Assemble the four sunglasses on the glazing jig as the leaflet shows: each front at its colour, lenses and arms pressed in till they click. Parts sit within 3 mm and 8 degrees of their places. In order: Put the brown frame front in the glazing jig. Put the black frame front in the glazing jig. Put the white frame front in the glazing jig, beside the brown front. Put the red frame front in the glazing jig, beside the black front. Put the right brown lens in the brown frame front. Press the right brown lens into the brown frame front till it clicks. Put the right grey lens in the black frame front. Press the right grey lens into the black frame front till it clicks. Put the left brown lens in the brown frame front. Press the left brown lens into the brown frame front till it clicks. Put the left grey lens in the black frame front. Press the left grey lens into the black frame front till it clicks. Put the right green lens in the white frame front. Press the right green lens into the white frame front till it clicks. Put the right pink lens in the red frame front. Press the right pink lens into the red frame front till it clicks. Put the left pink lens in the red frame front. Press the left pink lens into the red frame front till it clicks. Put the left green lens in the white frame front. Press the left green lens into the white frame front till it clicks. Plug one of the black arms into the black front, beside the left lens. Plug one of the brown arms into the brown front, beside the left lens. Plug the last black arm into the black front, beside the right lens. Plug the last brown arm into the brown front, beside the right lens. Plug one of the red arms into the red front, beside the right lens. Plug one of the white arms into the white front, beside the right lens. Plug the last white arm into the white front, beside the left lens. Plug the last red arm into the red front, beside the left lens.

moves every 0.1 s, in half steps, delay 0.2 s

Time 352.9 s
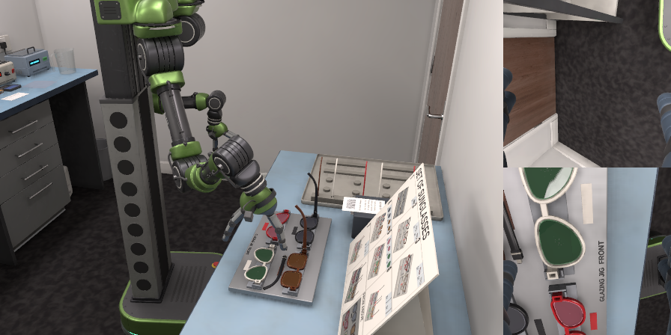C525 R499665496491600502403491524126t500425645i512575647m488574647e452652565 L474701709550585480419553525126t500575645i512426647m488426647e375643726

hold
hold
R499496504
hold
R498496503
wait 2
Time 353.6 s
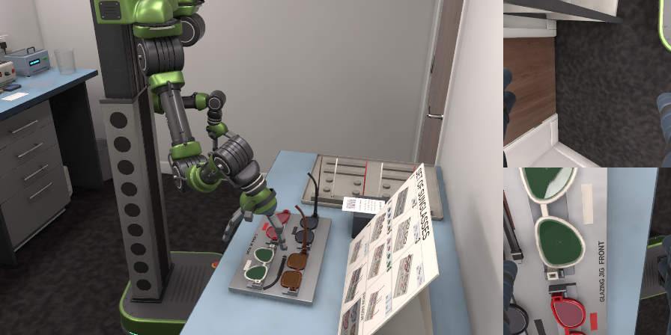C525 R499665497491600502403491524126t500425645i512575647m488574647e452652565 L474701709550585480419553526126t500575645i512426647m488426647e375643726

R499508502
R502520501
R502528501
R502528501
R500524503
